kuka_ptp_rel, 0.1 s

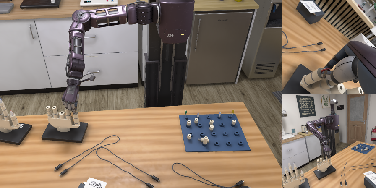R joints 97 89 -121 90 62 -28 37, 450 -518 1013, 7 -5 -100, 96 -27 8, 0, tips 12 34 105, 14 46 106, 5 37 56, -9 35 49, -18 35 45. Torso joints 791. Base. Camera 1409 -302 1877, -77 7 -63, 9 100 0

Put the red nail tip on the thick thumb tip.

PTP_REL {A1 0.14, A2 0.16, A3 0.15, A4 0.20, A5 0.04, A6 -0.29, A7 -0.15}
SET_thumb({thumb_x -0.4, thumb_y -2.2, thumb_z 0.1})
SET_index({index_x -0.5, index_y 1.9, index_z 0.1})
